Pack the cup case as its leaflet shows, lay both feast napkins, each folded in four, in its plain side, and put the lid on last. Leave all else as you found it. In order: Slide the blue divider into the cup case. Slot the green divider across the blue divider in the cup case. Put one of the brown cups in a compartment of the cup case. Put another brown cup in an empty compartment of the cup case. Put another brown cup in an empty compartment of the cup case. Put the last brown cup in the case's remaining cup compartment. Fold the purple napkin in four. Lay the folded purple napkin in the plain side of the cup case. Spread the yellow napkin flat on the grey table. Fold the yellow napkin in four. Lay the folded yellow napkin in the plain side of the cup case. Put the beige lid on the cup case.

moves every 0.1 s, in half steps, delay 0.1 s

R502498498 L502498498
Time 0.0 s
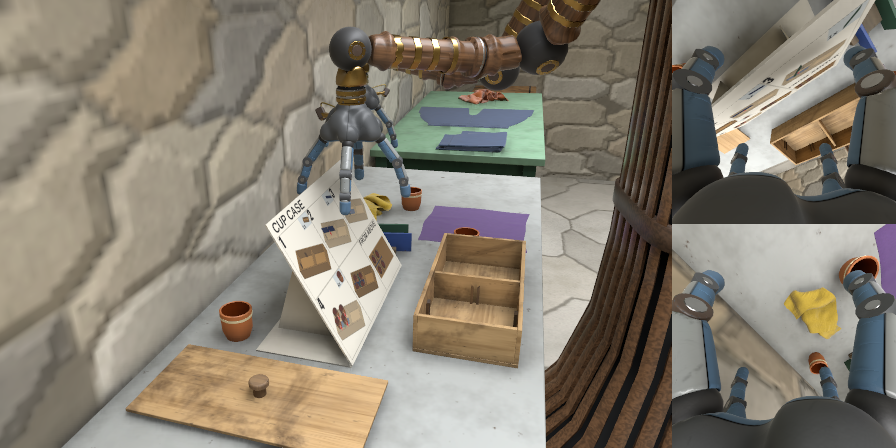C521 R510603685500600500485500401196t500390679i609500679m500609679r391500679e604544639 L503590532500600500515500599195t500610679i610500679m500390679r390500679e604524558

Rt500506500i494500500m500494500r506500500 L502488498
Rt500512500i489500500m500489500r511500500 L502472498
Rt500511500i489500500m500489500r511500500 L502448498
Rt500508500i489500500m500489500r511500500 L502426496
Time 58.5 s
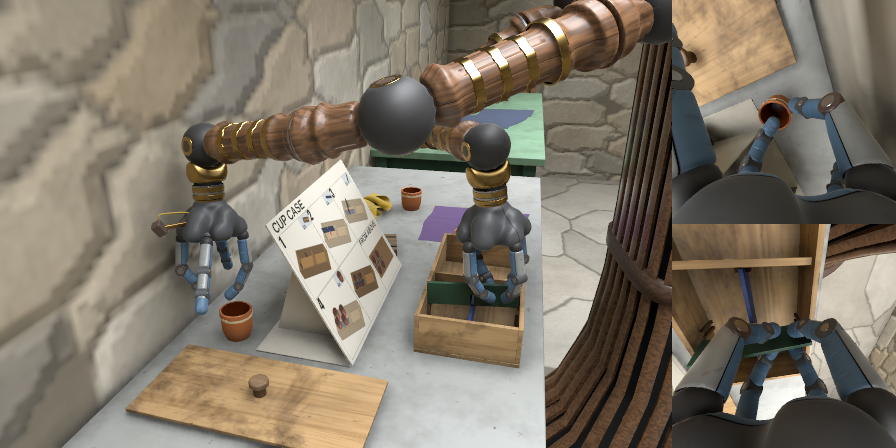C521 R571628487514599496543490410021t500480678i520500678m500520679r479500679e545562593 L436627489502598480400501494026t500523679i646500658m500477679r354500658e519534446

R504488502500494500500
R504490502498494500500
R502494502
hold
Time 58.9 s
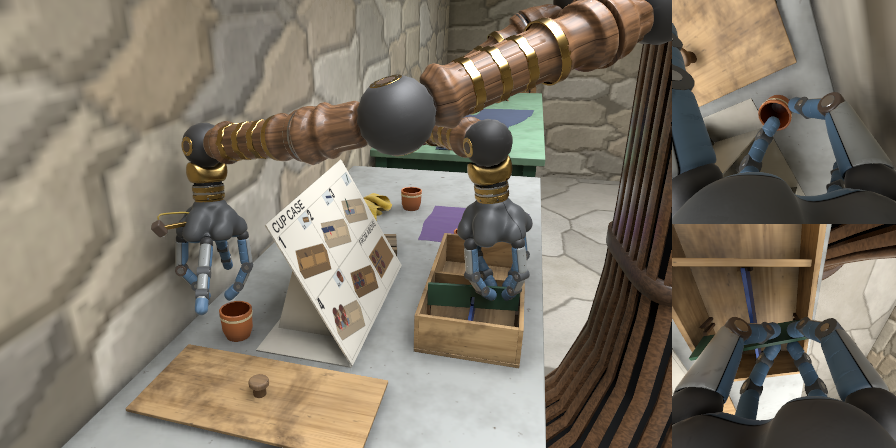C521 R571626487514599496547490412021t500480678i520500678m500520679r479500679e544560592 L436627489502598480400501494026t500523679i646500658m500477679r354500658e519534446

R502498502
Rt500504501i496500501m500495500r505500500
hold
Rt500505500i495500500m500495500r505500500
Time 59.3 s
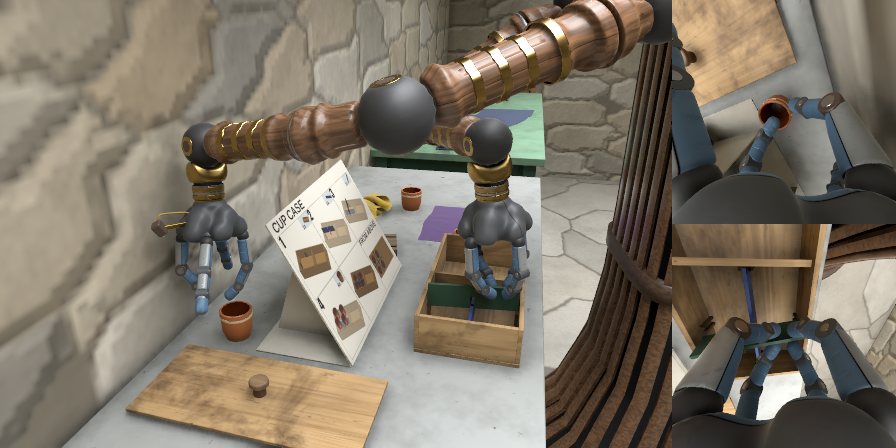C521 R571626487514599496547490412020t500480679i520500679m500520679r480500679e544560593 L436627489502598480400501494026t500523679i646500658m500477679r354500658e519534446

Rt500506499i499500499m500494499r500500499
Rt500501499i498500499m501499499r502500499
Rt500505497i491500495m501491495r509500495
Rt500510494i484500491m501484490r517499491
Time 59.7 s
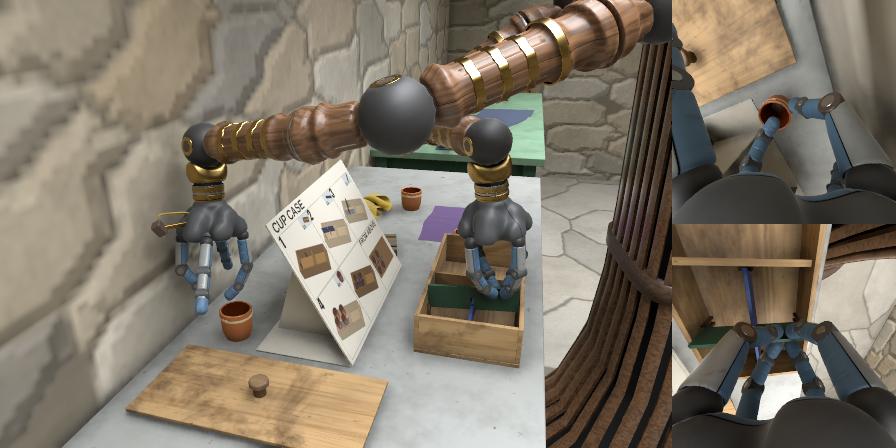C521 R571626487514599496547490412011t500485679i517500679m499515680r482500679e544560593 L436627489502598480400501494026t500523679i646500658m500477679r354500658e519534446

Rt500514492i480501488m501479487r521499488
Ri483503490m502481488r518498489
Rm502482489r517497490
Ri485504491
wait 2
R500496498498504500500
R500496496496508502500i485505491r517496490
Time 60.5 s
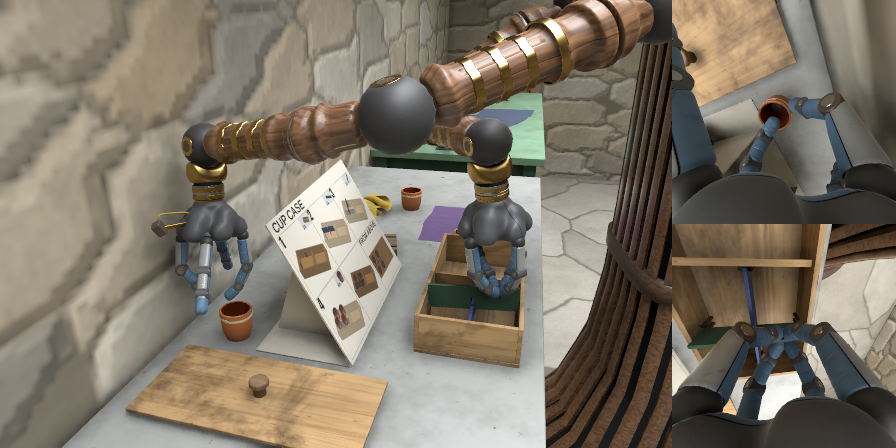C521 R571626487514599496547490412007t500486678i512498677m499513678r487502677e544560593 L436627489502598480400501494026t500523679i646500658m500477679r354500658e519534446

R500498498498506502500
R502502500500502502500
R504506498500500506500i485506491r517494490
R506510500502500508500
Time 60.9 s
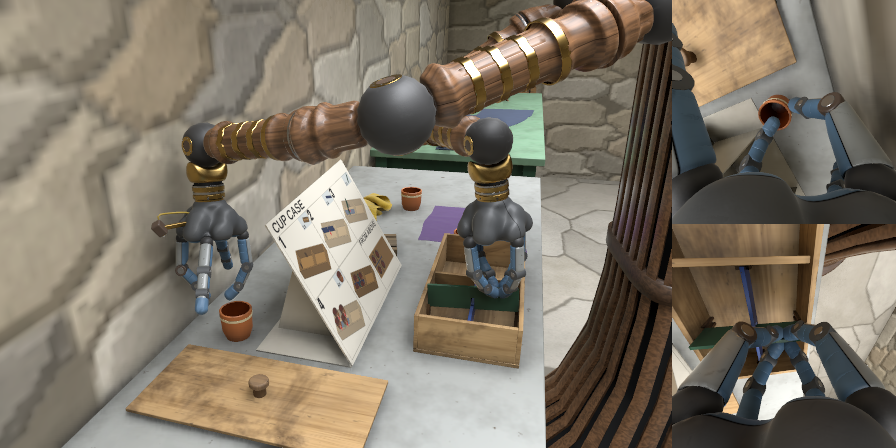C521 R570626487513599494544489411007t500487678i512498677m499513678r487502677e544560593 L436627489502598480400501494026t500523679i646500658m500477679r354500658e519534446

R508512500502500508500
R506514500502500508500
R504514502
R502512502
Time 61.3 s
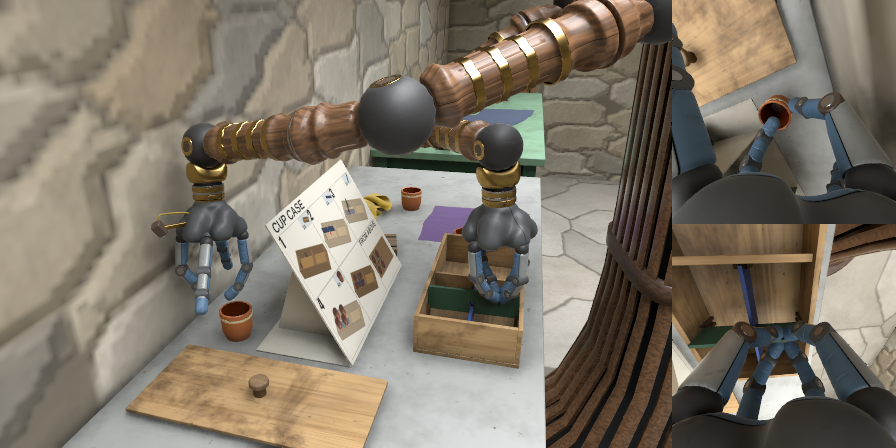C521 R571628486508600495544493411007t500486678i512498677m498513678r487502677e544560591 L436627489502598480400501494026t500523679i646500658m500477679r354500658e519534446

R502512502t499513492i485507491r517493489
R502510502
R502506502
Rt499513492m503482488r517492490
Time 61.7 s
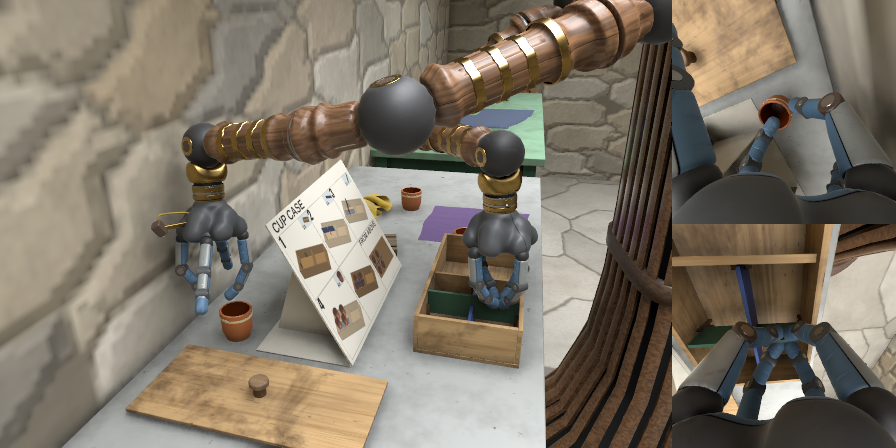C521 R571631486506600496544494411007t500487678i512498677m498513678r487502677e545562591 L436627489502598480400501494026t500523679i646500658m500477679r354500658e519534446

hold
hold
R504510502500502500500t499513492i485508491m503482489
R506520502
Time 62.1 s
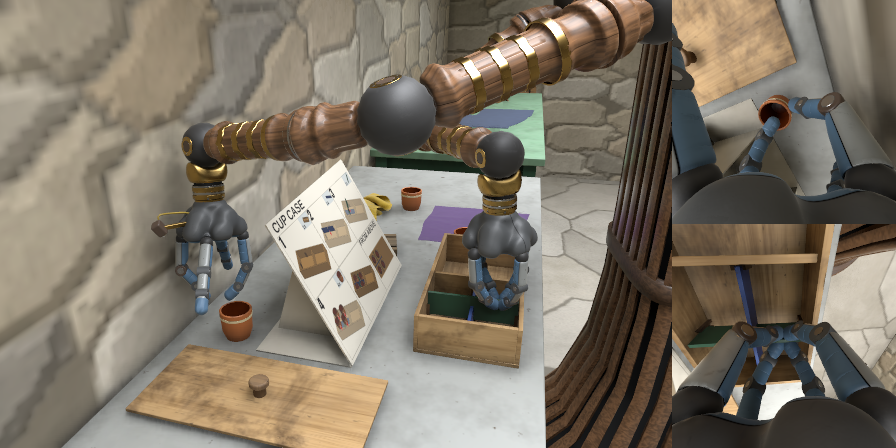C521 R571632486506600496544493411007t500487678i512498677m498513677r487501677e545562591 L436627489502598480400501494026t500523679i646500658m500477679r354500658e519534446

R504522502
R504518502t499510494i489504494m503486492r513496493
R504510502t500503498i496502498m501495497r504498498
R502502500t500499500i501500500m500501500r499500500
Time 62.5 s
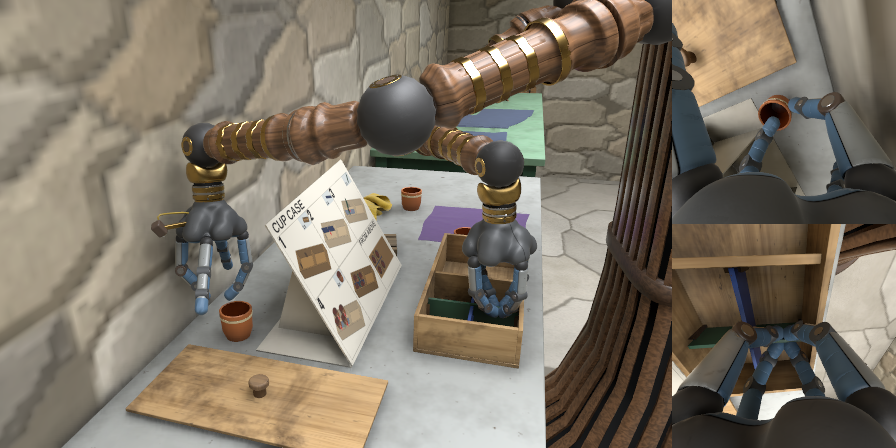C521 R571636486507600496543494410007t500487678i512498677m498513677r487502677e546564591 L436627489502598480400501494026t500523679i646500658m500477679r354500658e519534446

R500500502t500499500m500501500r499500500
R498500502t500498500i502501500m500502500r498499500
Ri502501500
hold
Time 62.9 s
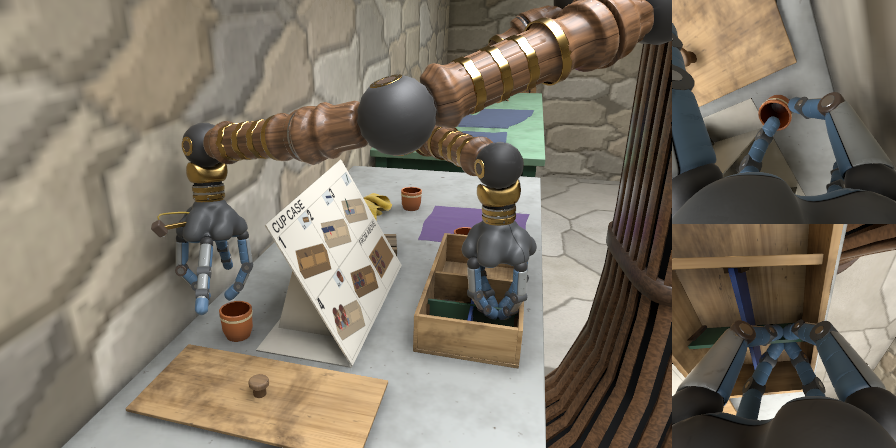C521 R571637486507600496543493410011t500484678i514497677m498515678r485502678e547564591 L436627489502598480400501494026t500523679i646500658m500477679r354500658e519534446

hold
hold
R500498502t500498500i503501500m501502500r498499499 L504506502
R500494504498500500500r497499499e494492506 L506518502498500502500
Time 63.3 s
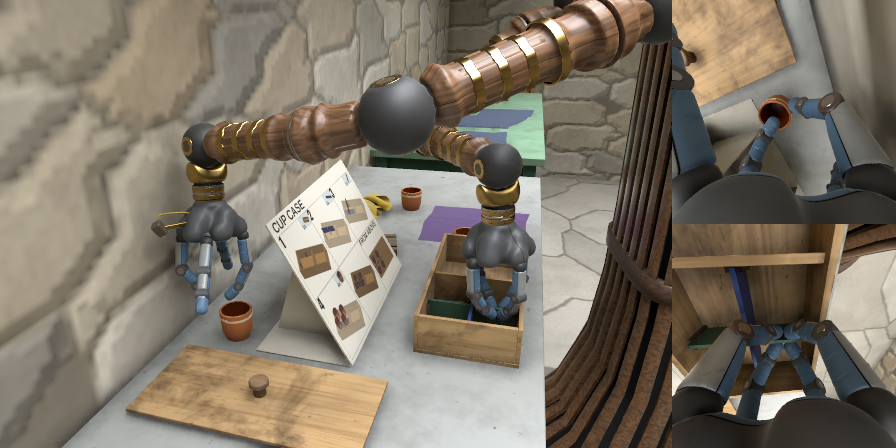C521 R571637486507600496543494410013t500483678i515498677m498516678r484502678e547564591 L436627489502598480400501494026t500523679i646500658m500477679r354500658e519534446

R500480502 L506532502
R502464506m500501500r499500500 L504538502
R500450530t500499500i502501501m500502500r499500501 L504534502
R496444560500500502500t500498501m501502501r499500502 L504522500t500497500m500503500
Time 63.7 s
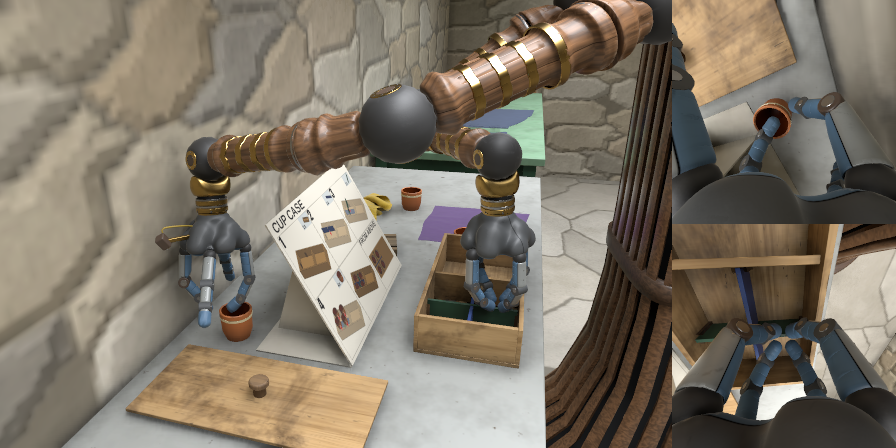C521 R570631488507600495543493410017t500482678i518499677m499518678r481501677e545562592 L436634489501598479400500494026t500523679i646500658m500477679r354500658e520537448

R492460594i502501502m501502501 L504510502t500495500m500505500
R488482618502500500500m501502501r499499501e500488614 Lt500494500m500506500
R486494628504500500500i501500501e506484624 Lt500494500m500506500
R486496630i501500500e514482628 L502498502t500494500m500506500
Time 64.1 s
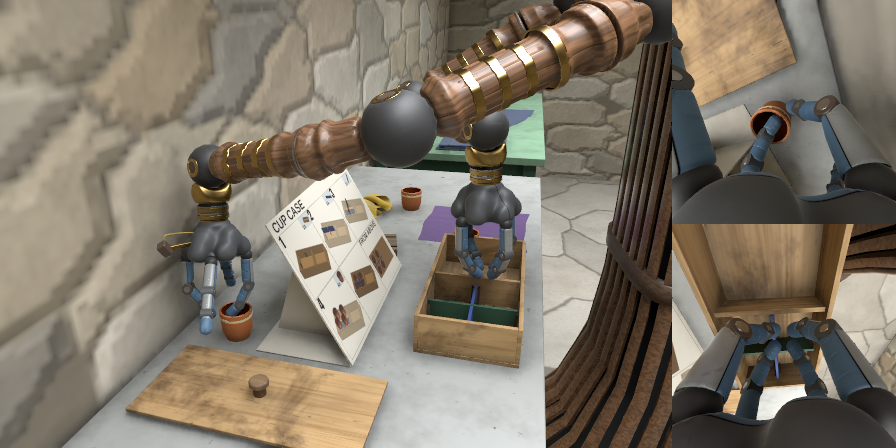C521 R568624505505600495543493410020t500480679i520500679m500520679r480501679e544559611 L436637489501598479400500494017t500518679i646500658m500481679r354500658e520539449

R488496628e524480630 Lt500494500m500506500
R487494628502500502500e531472630 Lt500494499m500507499
R486494630 Lt500494499m500507499
R486496630504500500500 Lt500495500m500507499
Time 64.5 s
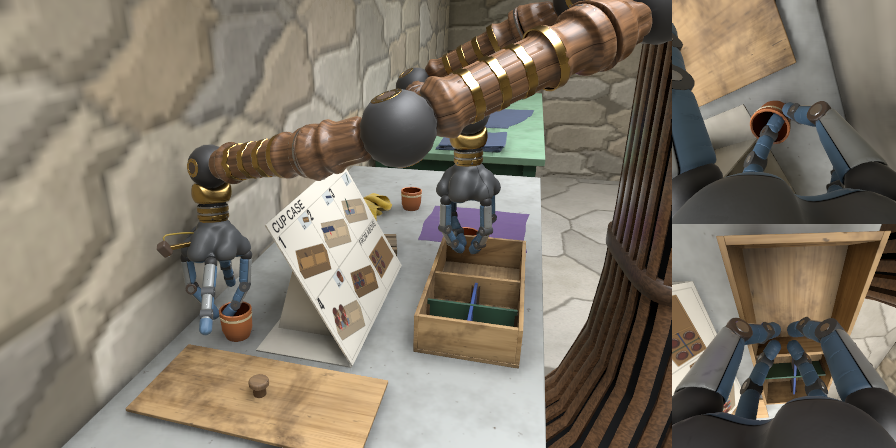C521 R565623533504600495543494410021t500480679i521500679m500520679r479500679e549555639 L436637489501598479400500494004t500511679i646500658m500488680r354500658e520539449

R486496630504500500500 Lt500492495i497500502m500514492r503500502
R486494630 Lt500483487i492500506m500527480r508500506
R486494628 Lt500476481i492500506m500535470r508500506
R486494628504500500500 Lt500477483i492500506m500533473r508500506
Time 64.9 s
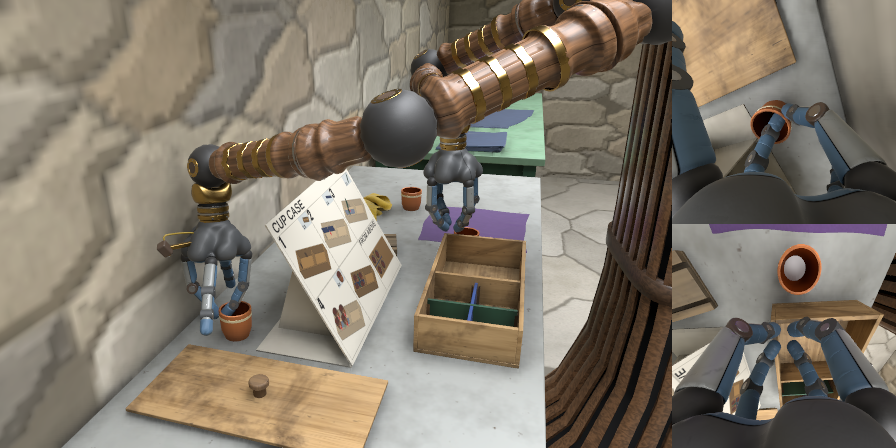C521 R561622565503600496543495410021t500480679i521500679m500520679r479500679e562546668 L436637489501598479400500494000t500508678i641500662m500491679r359500662e520539449

R488494626504500502500 Lt500477484i492500506m500534474r508500506
R486494626 Li492500505r508500505
R486494626 Li492500505r508500505
R486494626e592428570 Li492500505r508500505
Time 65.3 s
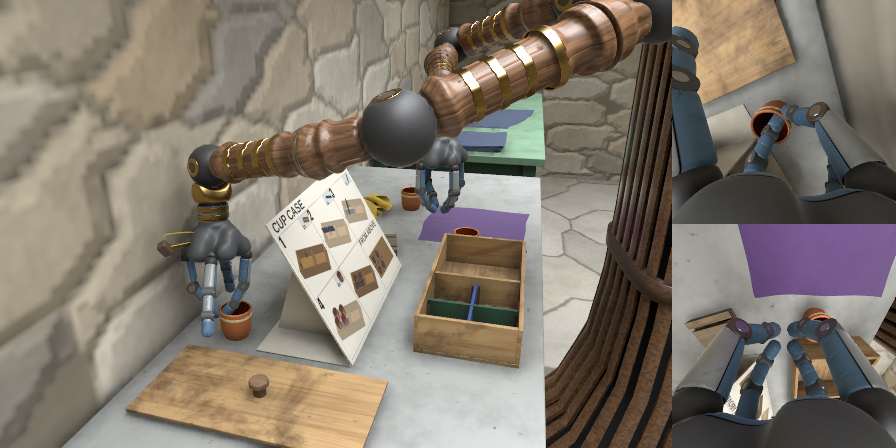C521 R558621593502600497544496410021t500480679i521500679m500520679r479500679e582533690 L436637490501598479400500494000t500508678i631500668m500491678r369500668e520539449

R486494626502500502500 Li492500504r508500504
R484494624 Li492500504r508500504
R486494624 Li493500504r507500504
R486494624502500502500
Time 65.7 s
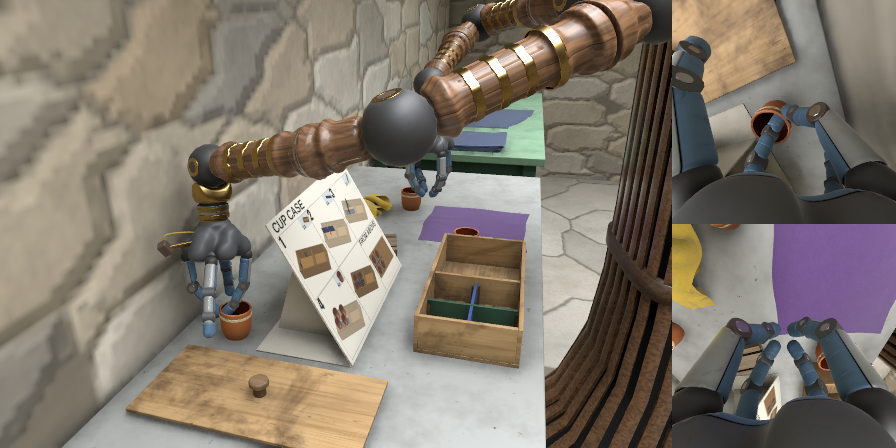C521 R554620621502600498544497410021t500480679i521500679m500520679r479500679e604518704 L436637490501598479400500494000t500508678i622500673m500491678r378500673e520539449

R484494624 Li496500503r504500503
R486492622502502502500
R488492612
R490494596502500502500
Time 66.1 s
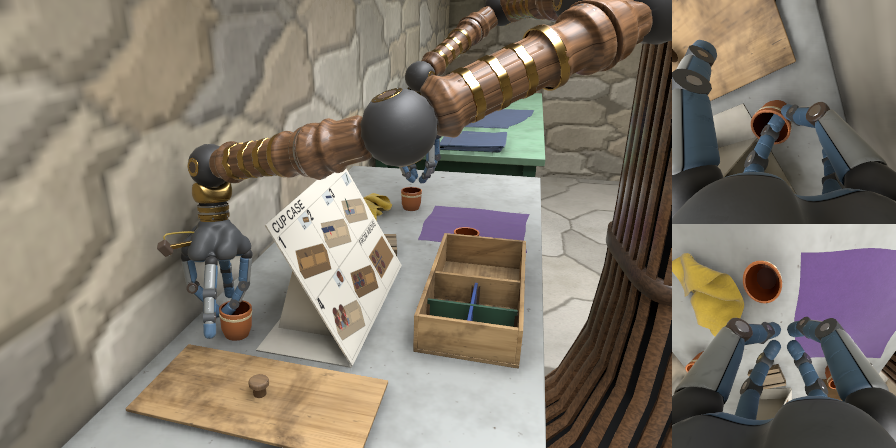C521 R551619648501600498543498410021t500480679i521500679m500520679r479500679e623507710 L436637490501598479400500494000t500508678i617500677m500491678r383500677e520539449

R492496572e520478502
R494496552
R498498526
hold
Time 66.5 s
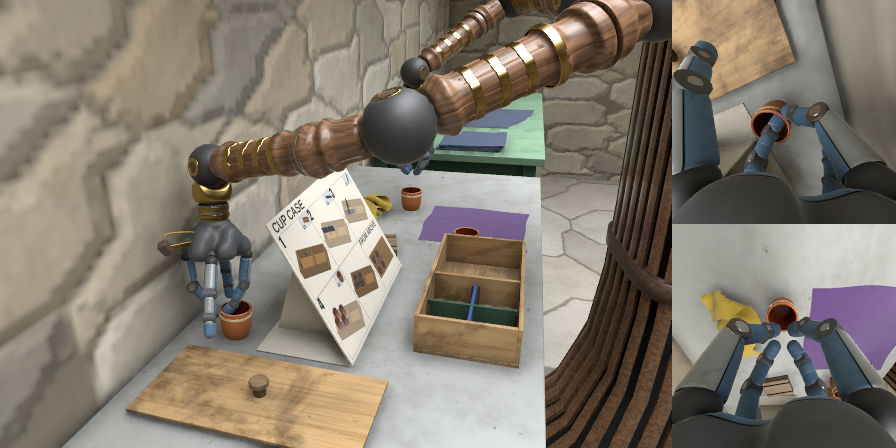C521 R549618663500600498543499410021t500480679i521500679m500520679r479500679e630501711 L436637490501598479400500494000t500508678i617500677m500491678r383500677e520539449

hold
R502496496502500500500
Rt500499500i501500501m500501500r499500500
R502498498t500487504i517500506m500513504r484500506
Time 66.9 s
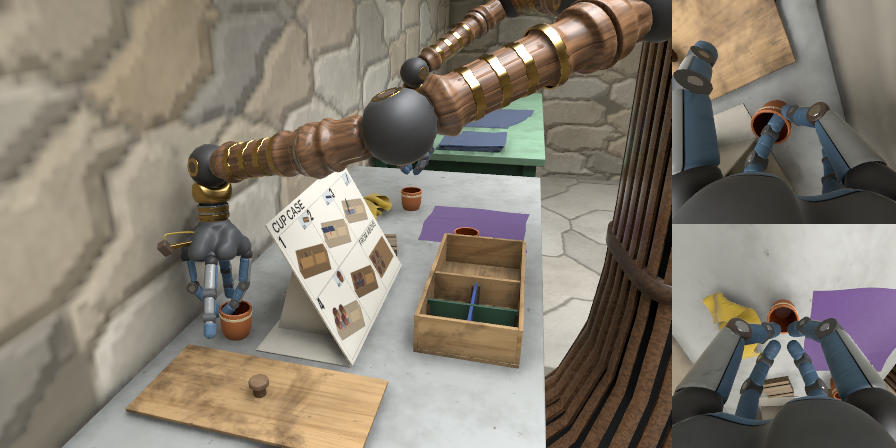C521 R549618663500600499544499410021t500480679i521500679m500520679r479500679e631501711 L436637490501598479400500494000t500508678i617500677m500491678r383500677e520539449

Rt500459509i560500509m500542509r443500509
Rt500434505i591500497m500563506r404500495
Rt500438499i596500479m500574496r398500476
Rt500455492m500553491r430500472
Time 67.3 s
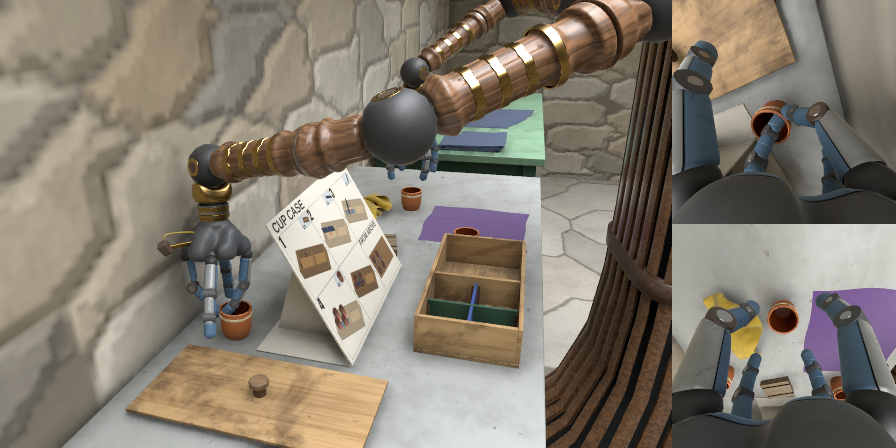C521 R549618663500600499544499410123t500427688i591500686m500569688r408500686e631501711 L436637490501598479400500494000t500508678i617500677m500491678r383500677e520539449

Rt500473492r468500481
Rt500486495i515500489r489500491
Ri512500490r492500493
hold
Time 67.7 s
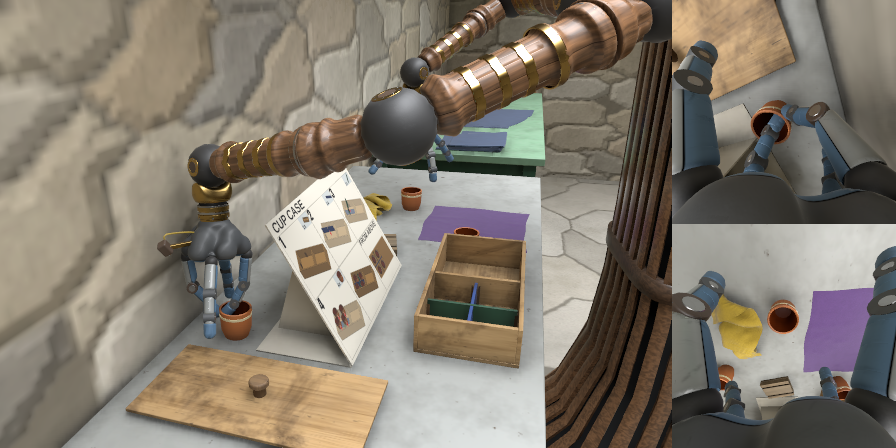C521 R549618663500600499544499410196t500391679i639500664m500609679r360500663e631501711 L436637490501598479400500494000t500508678i617500677m500491678r383500677e520539449

Rr495500496
R500500498t500507500m500497500r497500497 L502496498
R498506502504498496500t500514500m500491500 L502482496502498500500
R492514506508494490500m500488500 L502462490
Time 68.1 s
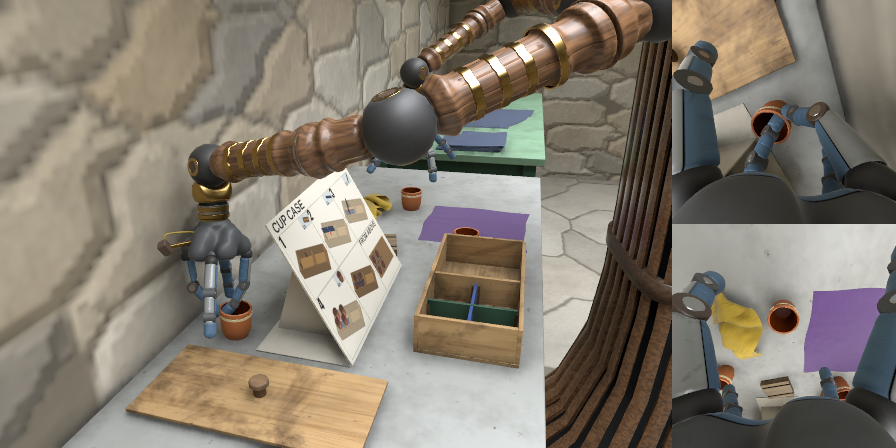C521 R549619664500600500544499410194t500394679i646500657m500608679r355500659e630501711 L436636490501598479400500494000t500508678i617500677m500491678r383500677e520539449

R484524514512490482500t500509500m500488500 L502440464502490500500
R480532520514488478500t500505500m500489500 L504424436502482502500e506466446
R484528516512490482500t500505500m500488500 L510418412504474502500e516462426
R490518510508494488500t500505500m500488500 L522420400506466502500e526472420
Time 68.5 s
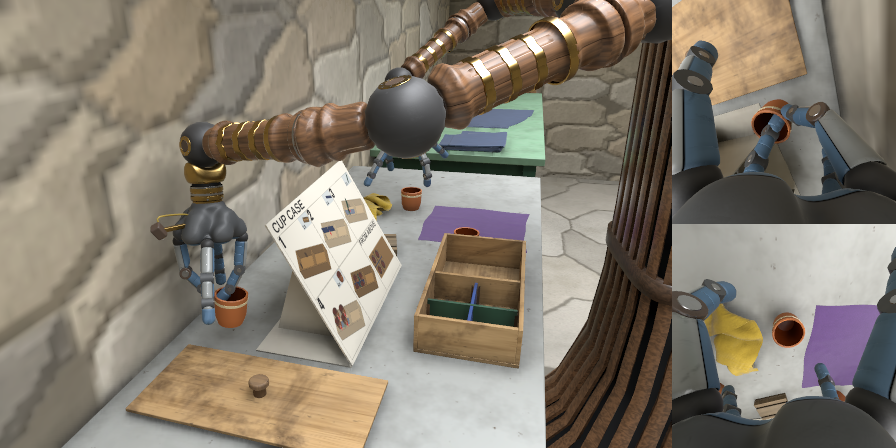C521 R546624667512599507550500413168t500406679i646500657m500594679r354500657e616503709 L436625483501598480401499487000t500508677i617500677m500491678r383500677e521534440

R498506504504498494500t500506500m500488500 L540430394506458502500e542482412
Rt500507500m500488500 L560446394506454502500e554492408
R502498500502500500500t500508500m500488500 L576460398504450502500e566504408
Rt500508500m500488500 L584470402504448500500e574508412
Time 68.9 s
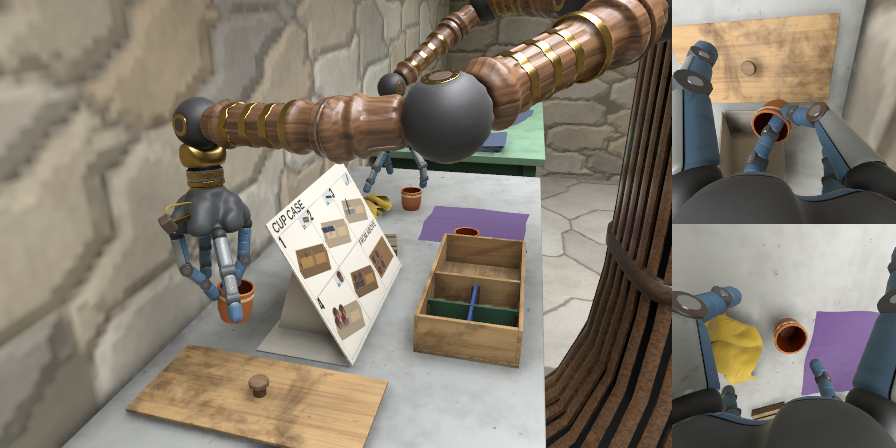C521 R545626669518598511552500414143t500415679i646500657m500577679r354500657e610504708 L446609458504599486411497454000t500508677i617500677m500491678r383500677e532529418

R500498498t500508500m500488500 L590480404506448498500
Rt500508500m500488500 L594484408506446498500
Rt500508500m500488500 L600484414504446498500
Rt500508500m500488500 L604484422502444496500e592518440
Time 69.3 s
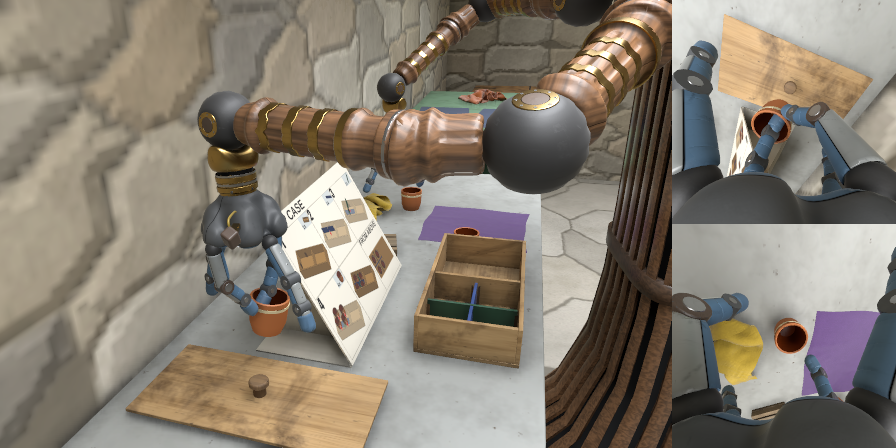C521 R545626669518598511552501414119t500425679i646500657m500563679r354500657e609504707 L466605438507599492437498423000t500508677i617500677m500491678r383500677e551533398

Rt500511500m500488500 L614488444504442494500e592508444
Rt500512500m500488500 L622492474504442494500e590494448
Rt500512500m500488500 L620498514502448494500e574490460
R502500502t500512500m500488500 L614502552502456494500e554488472
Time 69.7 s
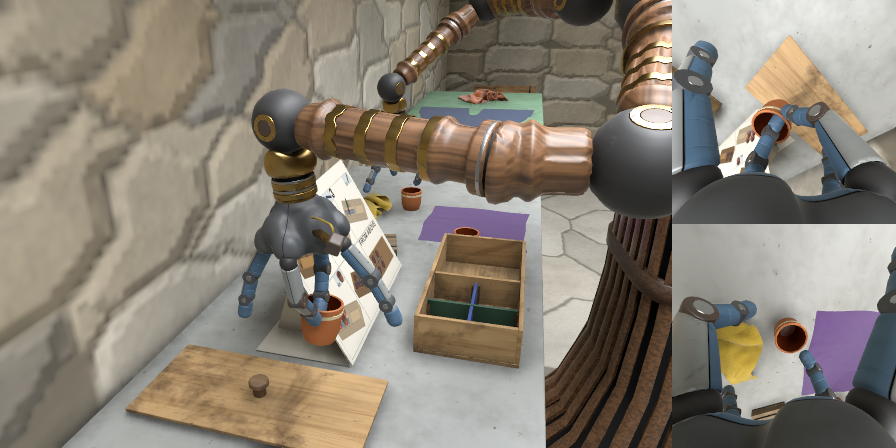C521 R545626668518598511552501414091t500438679i646500657m500549679r354500657e609504707 L491602429511599498475501403000t500508677i617500677m500491678r383500677e574535384

Rt500512500m500487500 L602506582502466494500e530506490
Rt500512500m500487500 L590508596502472494500e514526504
Rt500512500m500487500 L582510604502476494500e494506504
Rt500512500m500487500 L582512606502476494500e482496506
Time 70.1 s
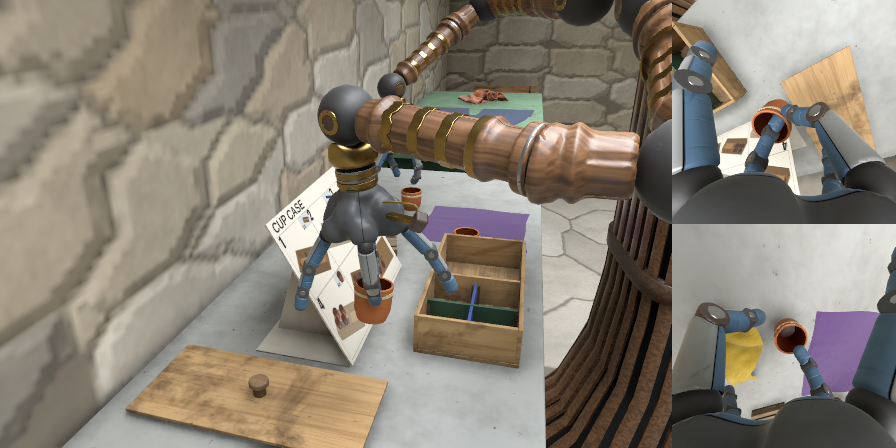C521 R545626669518598511552501414061t500454679i646500657m500534679r354500657e609504707 L512604446513599502500502400000t500508677i617500677m500491678r383500677e584536380

Rt500512500m500494499 L582510606502478494500e482518514
Rt500512500m500495499 L582510606502478494500e482540522
Rt500512500 L580510606502478494500e478548528
Rt500502499m500495499 L580512604502478494500t500478485i499500500m500535473r501500500e474550532
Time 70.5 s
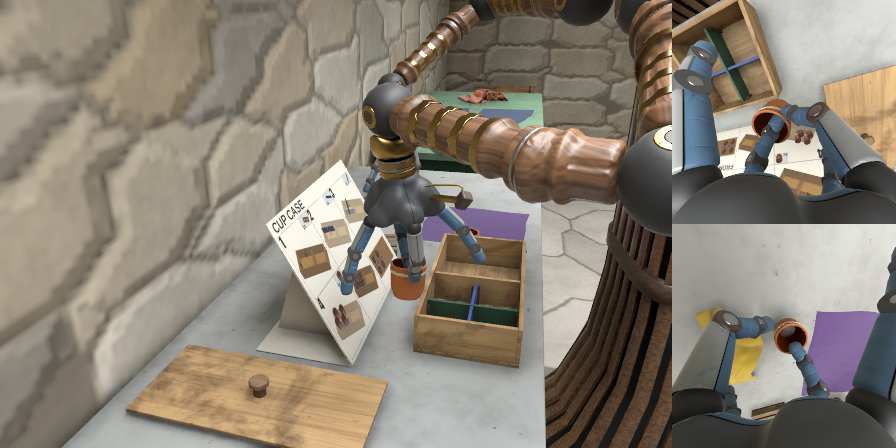C521 R545626669518598511552501414036t500469679i646500657m500525679r354500657e609504707 L529606469516599504517501402000t500508677i617500677m500491678r383500677e582539382

Rt500508495i496500503m500484493r505500504 L580510604502478496500e468550538
Rt500505500i500501500m500500501r499500500 L580510602500478496500e448520534
Rt500508498i498500502m500493496r502500502 L576512596500480494500e442514536
Rt500513494i497500503m500484490r506500505 L564516582502482496500e460532542
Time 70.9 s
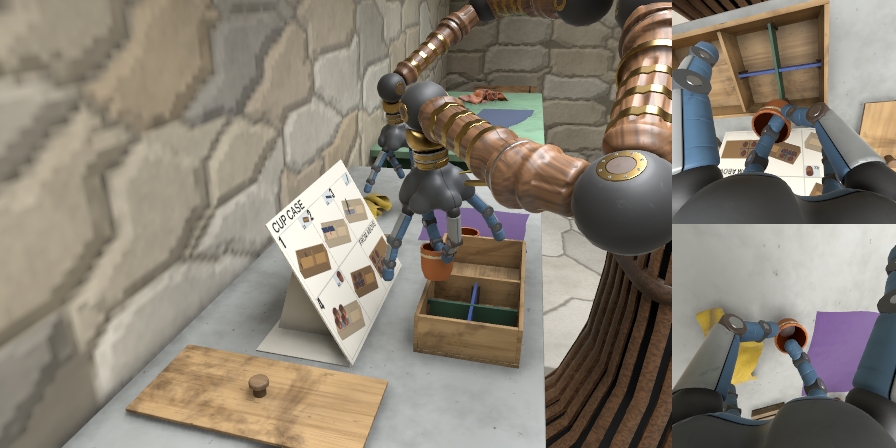C521 R545626669518598511552501414020t500477677i644500658m500517677r356500659e609504707 L547609491517598506534500406000t500508678i616500677m500491678r384500677e574548389

Rt500499501i501500499m500506502r499500499 L542524552502488496500
L518530518502496498500
Rt500493505 L504522500
Rm500506503
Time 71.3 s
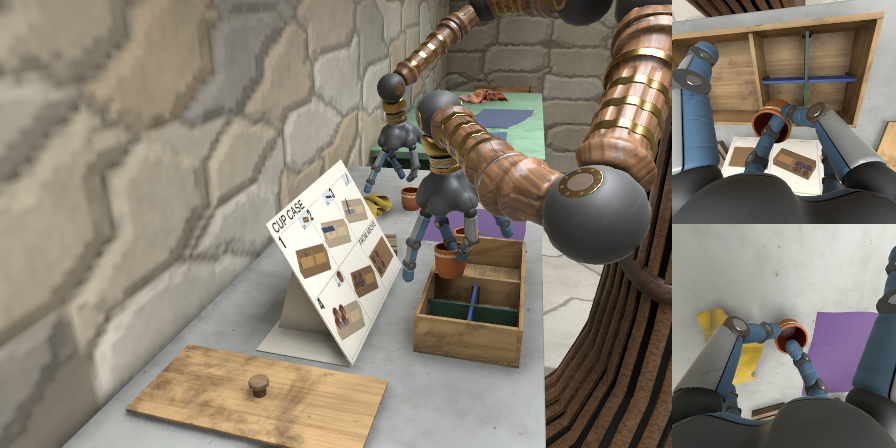C521 R545627669518598511552501414022t500478678i645500658m500519677r356500659e609504707 L554614501519598507541499409000t500508678i616500677m500491678r384500677e569554396

hold
hold
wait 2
R502498498
R502498496
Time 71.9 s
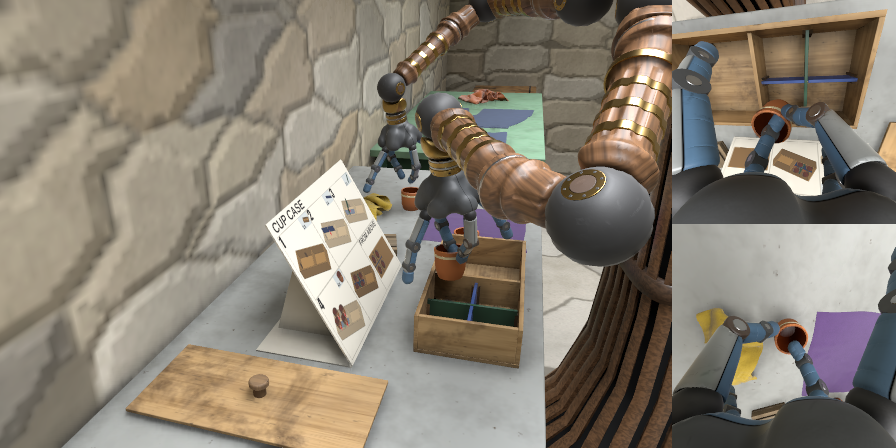C521 R545627669518598511552501414026t500477679i646500657m500523679r355500658e609504707 L554615501519598508540500409000t500508678i616500677m500491678r384500677e570554396

hold
hold
hold
R502510500 L506512500
R502522502498500500500 L510530500
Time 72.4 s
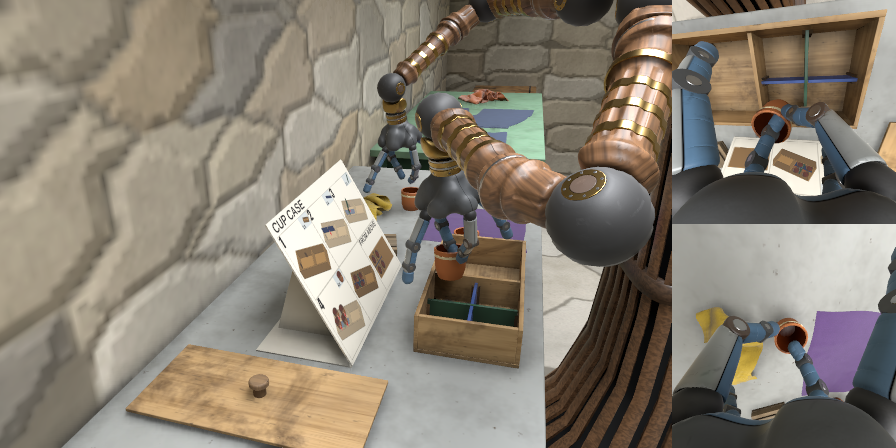C521 R545627668518598511552501414026t500477679i646500657m500523679r355500658e609504707 L554615501519598508540500409000t500508678i616500677m500491678r384500677e570554396

R502532502 L506546500
R502538500 L504554500
R502534498 L502554498
R502524498t500503500m500497500 L500550498
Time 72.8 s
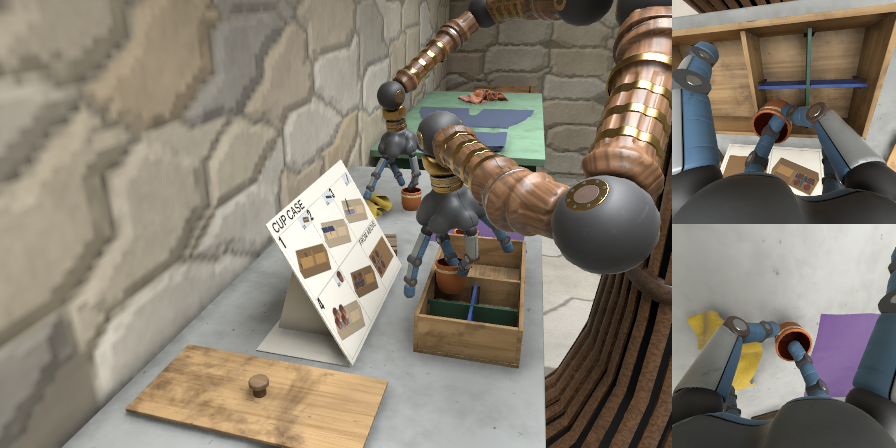C521 R545633669518598510552499414026t500477679i646500657m500523679r355500658e609509707 L555624501519598508540500408000t500508678i616500677m500491678r384500677e572557396

R502512498t500505500m500495500 L502538498
Rt500505500m500495500 L504528498t500483489m500528480
R502498500t500505500m500494500 L502514498t500494497m500510495
Rt500505500m500494500 Lt500501500m500499500
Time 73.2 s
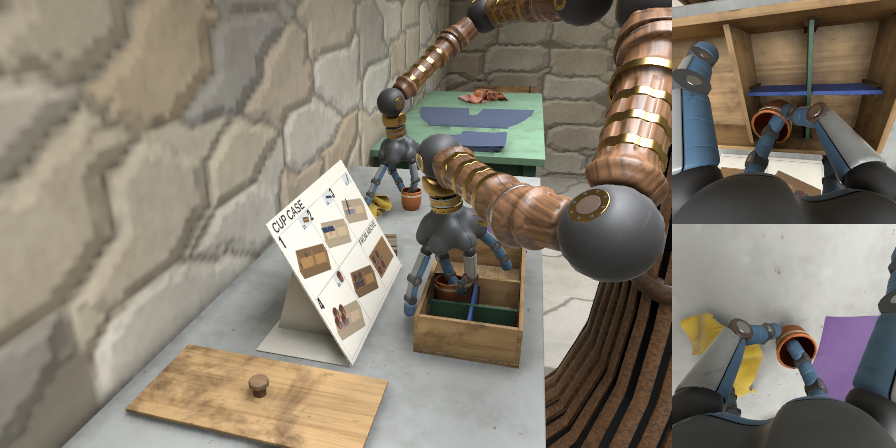C521 R545637669518598510552500414018t500482679i646500657m500519679r355500658e608512707 L555633501519598508540500408000t500508678i616500677m500491679r384500677e574560397

Rt500505500m500494500 Lt500501500
Rt500505500m500494499 Lt500501499m500499499
Rt500505500m500494499 Lt500502499m500498499
Rt500505500m500494500 Lt500505499i506500497m500495499r494500497
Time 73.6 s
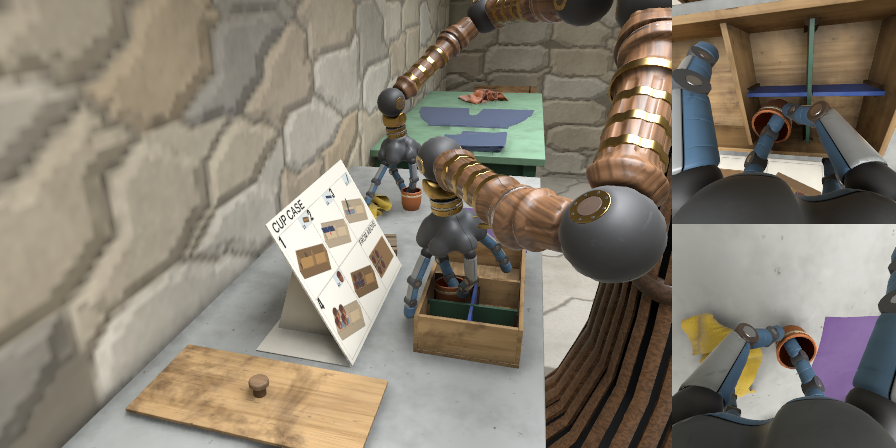C521 R545637669518598510552500414005t500488679i646500657m500513679r355500658e608512707 L555634501519598508540500408002t500510678i616500677m500488679r384500677e575560397

Rm500499500 Lt500506501i516500491r484500491
Rt500510494i498500502m500485491r502500502 Lt500504501i520500488r480500488
Rt500520487i495500504m500471480r506500505 Li520500487r480500487
Rt500527481i492500506m500462471r508500506 Li515500489m500500501r485500489
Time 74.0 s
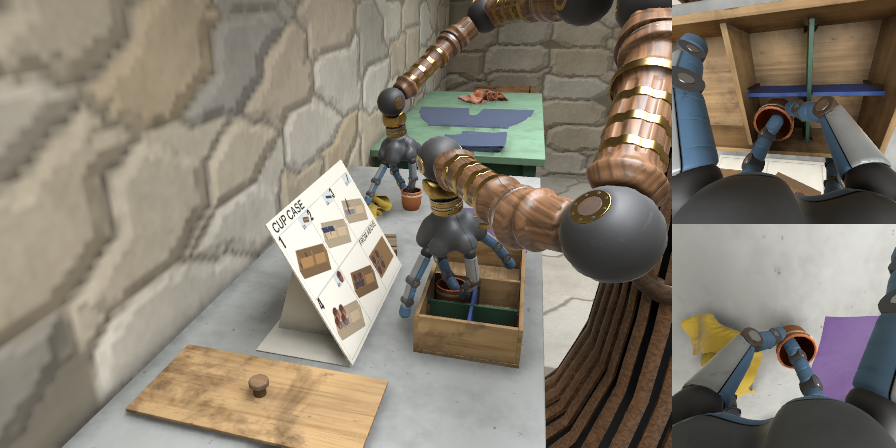C521 R545637669518598510552500414000t500491680i645500658m500510680r355500658e608512707 L555634501519598508540500409012t500516678i629500670m500484678r371500670e575560397

Rt500526482i492500506r508500506
Ri492500506r508500506 Li506500496r494500496
Ri492500505r508500505
Ri492500505r508500505
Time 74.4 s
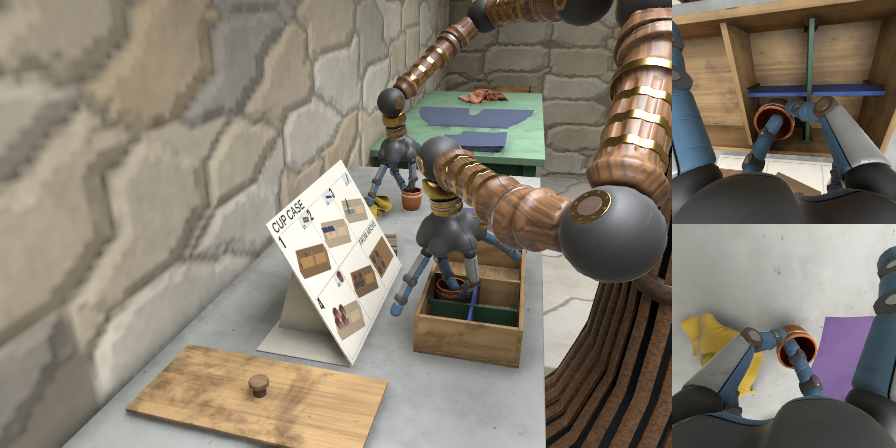C521 R545637669518598510552500414000t500492679i637500664m500509679r364500665e608512707 L555634501519598508540500409013t500516679i644500659m500484679r356500659e575560397

Ri492500505r508500505
R502496498i494500504r508500505 L502496500
R502484498502498500500i494500504r508500504e488484498 L502484500
R502468492i494500504r508500504 L500470496
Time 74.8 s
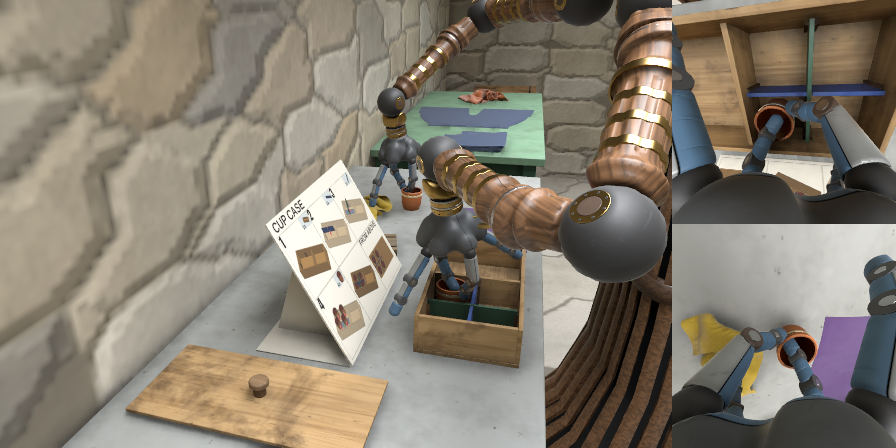C521 R545637669518598510552500414000t500492679i627500670m500509679r374500671e608511707 L555633501519598508540500409013t500516679i646500658m500484679r354500658e575560397

R506458458500490500500i494500504r507500504 L490450482
R514454422498480500500i493500504 L478436462500498502500
R518458396496474502500i493500503r504500502 L460450432498498504500
R518462382496470502500 L446472410496498506500
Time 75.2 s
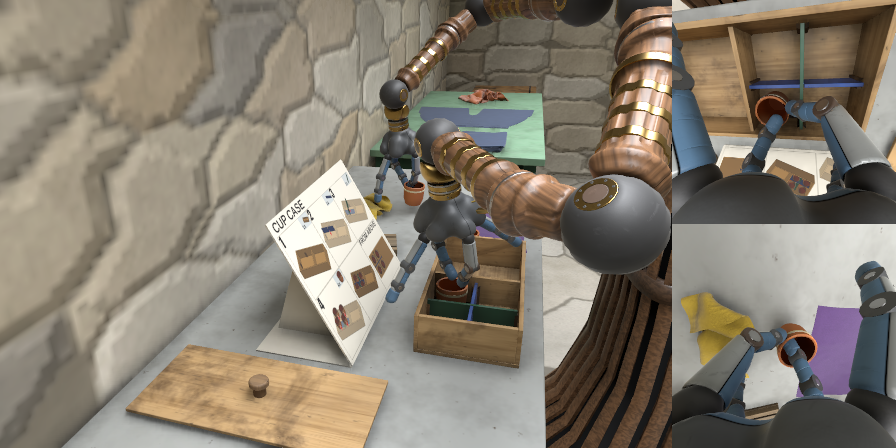C521 R546629661516598512559500419000t500493678i620500675m500509679r382500676e606506706 L552623497518598508541500409013t500516679i646500658m500484679r355500658e574555393

R520466378496470500500e436494476 L438484400496498506500
R520466380498468500500 L438484398498498506500
R520468380498468502500 L438484398496496508500
R520468380496470502500 L438484400496496508500
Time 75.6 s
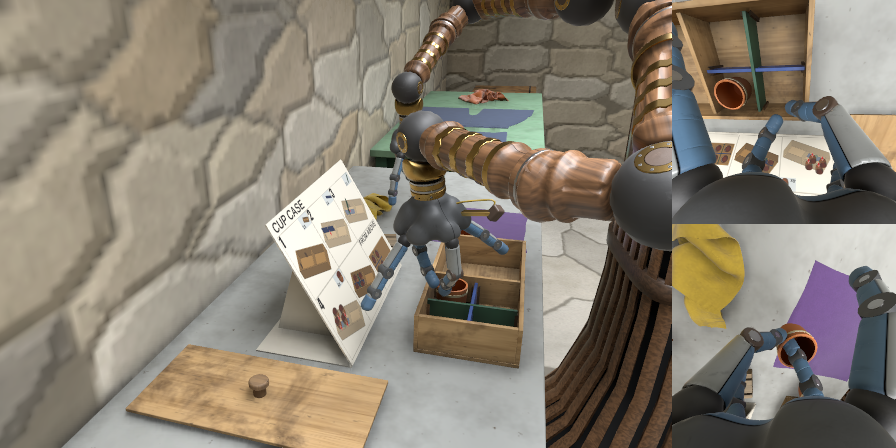C521 R550621635512598513576500435000t500493678i615500677m500509679r385500677e594504702 L539618477514599506542500409013t500516679i646500658m500484679r355500658e583543383

R520468382496470500500 L438482402496498508500
R522468382498468500500 L440482402496498508500
R522472380498468500500e400512428 L440484402496498508500
R520474380498468500500e398516414 L440484400496498508500
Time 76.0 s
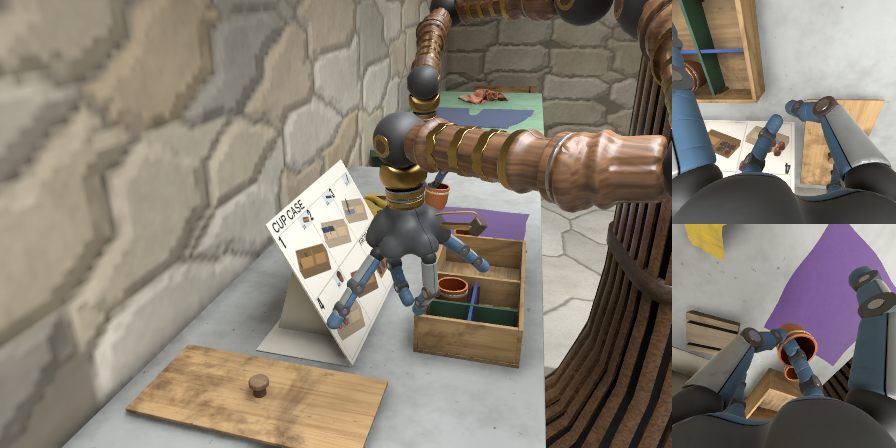C521 R554615608507599515589500455000t500493678i615500677m500509679r385500677e575507691 L525615455508600504544500410013t500516679i646500658m500484679r355500658e591534377

R520480380498468500500e400518404 L438484402496496508500
R520484378498468502500e404522396 L440482404496496508500
R522490378498470502500e408522382 L446482410496498508500
R522494380500468500500e415526372 L452484420496498506500
